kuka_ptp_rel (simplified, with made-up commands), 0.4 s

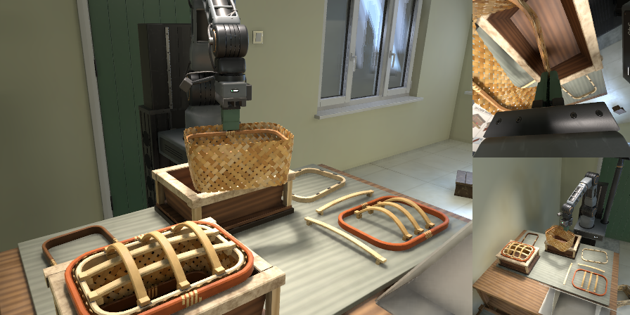R joints 20 4 120 0 57 -90, 395 -122 239, 0 0 -100, -94 35 0, 2. Torso joints 508. Base. Camera 1131 -598 455, -79 53 -32, 56 83 0

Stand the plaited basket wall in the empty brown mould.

PTP_REL {A1 5.84, A2 -8.81, A3 9.52, A4 0.02, A5 -0.84, A6 -20.67}
GRIP(0.0)
